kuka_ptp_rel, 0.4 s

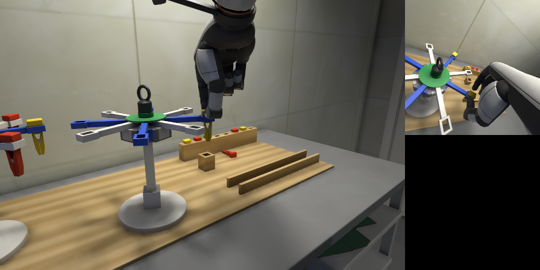R joints -35 -1 122 -59 45 68, 541 230 217, 6 1 -100, 98 -21 6, 15, tips 25 41 155, 25 92 157, 9 62 103, -14 58 87, -31 56 80. Torso joints 461. Base. Camera 64 407 329, 91 -31 -29, -33 -94 -2

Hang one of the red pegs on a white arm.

PTP_REL {A1 3.23, A2 -1.21, A3 -4.96, A4 6.28, A5 2.44, A6 -12.01}
GRIP(13.8)
SET_ring({ring_x 0.2, ring_y 0.1, ring_z 5.3})
SET_little({little_x -0.1, little_y 0.0, little_z 1.2})
